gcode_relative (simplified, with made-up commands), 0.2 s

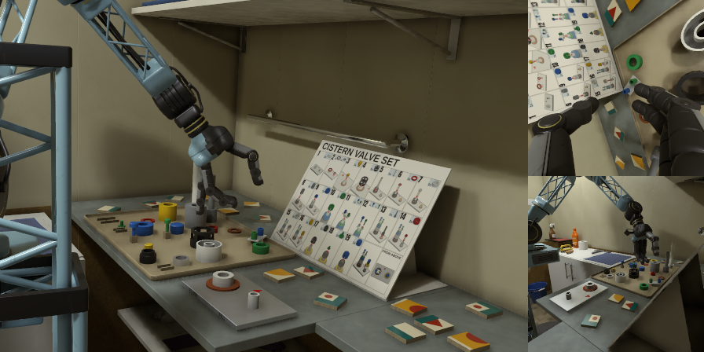R 442 -606 147, -20 -60 -77, 23 74 -64, 57, tips 0 -41 176, 30 39 178, 0 38 178, -30 124 157. Base. Camera -818 -86 447, 89 -41 -19, -40 -91 6

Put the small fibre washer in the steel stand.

G91 G1 X1.0 Y-1.1 Z-1.6 A0.7 B-0.4 C-1.9 S42.2
M100 (thumb) 0.0 7.0 0.0
M100 (index) 0.0 -6.9 0.0
M100 (middle) 0.0 -6.8 0.0
